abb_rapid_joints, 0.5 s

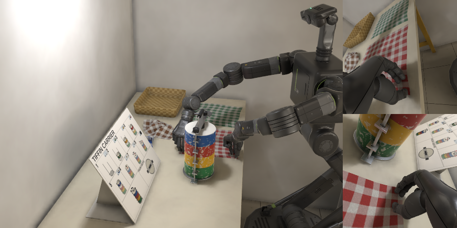R joints 78 14 -97 53 106 -39 -33, 604 -3 15, 1 2 -100, 47 88 3, 19, tips 15 28 124, 24 63 125, 6 62 125, -10 40 66, -21 39 59. L joints 93 37 -124 113 74 -21 3, 366 53 16, 0 -2 -100, -21 98 -2, 19, tips 14 -28 125, 23 -63 125, 6 -61 125, -10 -40 66, -21 -39 60. Torso joints 297. Base. Camera 709 1528 954, -3 -90 -44, -100 3 0
T_ROB_R: MoveAbsJ [77.9,13.8,-96.8,53.1,105.6,-38.8,-33.1], vmax, fine, tool0;
T_ROB_R: g_MoveTo 19.3;
T_ROB_R: Set_thumb [14.9,28.5,124.1];
T_ROB_R: Set_index [23.7,63.3,125.0];
T_ROB_R: Set_middle [6.0,62.3,125.0];
T_ROB_R: Set_ring [-9.9,40.1,66.1];
T_ROB_R: Set_little [-21.5,38.6,59.4];
T_ROB_L: MoveAbsJ [93.0,37.5,-124.4,112.9,74.1,-20.6,2.7], vmax, fine, tool0;
T_ROB_L: g_MoveTo 18.7;
T_ROB_L: Set_thumb [14.2,-28.2,124.7];
T_ROB_L: Set_index [23.4,-62.9,125.1];
T_ROB_L: Set_middle [6.0,-60.9,125.4];
T_ROB_L: Set_ring [-9.9,-40.2,66.2];
T_ROB_L: Set_little [-21.3,-39.3,60.0];
Set_torso [297.1];
Set_base [0.0,0.0,0.0];

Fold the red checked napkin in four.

T_ROB_R: MoveAbsJ [77.6,15.1,-96.9,54.8,105.2,-38.3,-32.8], vmax, fine, tool0;
T_ROB_R: g_MoveTo 5.8;
T_ROB_R: Set_thumb [15.0,34.1,123.9];
T_ROB_R: Set_index [23.7,55.7,125.1];
T_ROB_R: Set_middle [6.0,53.8,125.1];
T_ROB_R: Set_ring [-10.1,40.2,66.5];
T_ROB_R: Set_little [-21.2,38.5,59.4];
T_ROB_L: MoveAbsJ [92.2,36.5,-123.9,112.0,73.8,-20.6,3.3], vmax, fine, tool0;
T_ROB_L: g_MoveTo 1.5;
T_ROB_L: Set_thumb [14.6,-38.6,124.0];
T_ROB_L: Set_index [23.4,-55.5,125.2];
T_ROB_L: Set_middle [6.0,-51.4,125.5];
T_ROB_L: Set_ring [-9.9,-40.2,66.6];
T_ROB_L: Set_little [-20.6,-39.5,59.6];
Set_base [0.2,0.1,0.0];
